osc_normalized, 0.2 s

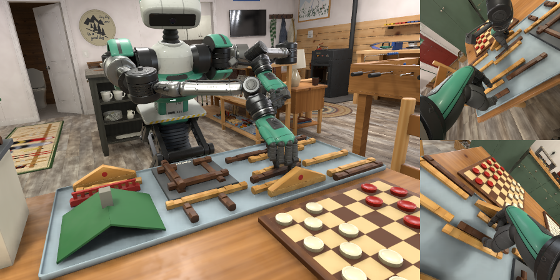R 686 94 34, 0 2 -100, 100 7 0, 18, tips 15 24 124, 16 70 125, 6 44 74, -10 40 66, -21 39 59. L 471 205 121, 0 0 -100, -100 1 0, 12, tips 15 -28 124, 15 -66 126, 7 -43 74, -10 -40 66, -22 -39 59. Base. Camera 1216 -326 340, -88 36 -32, 40 91 -6

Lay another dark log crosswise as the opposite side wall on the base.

[-0.009, 0.001, -0.006, 0.000, 0.000, 0.000, 0.62, 0.000, 0.000, 0.000, 0.000, 0.000, 0.000, 0.000, 0.000, 0.000, 0.000, 0.000, 0.000, 0.000, 0.000, 0.000, 0.000, 0.000, 0.000, 0.000, 0.000, 0.000, 0.75, 0.000, 0.000, 0.000, 0.000, 0.000, 0.000, 0.000, 0.000, 0.000, 0.000, 0.000, 0.000, 0.000, 0.000, 0.000, 0.000, 0.000, 0.000]
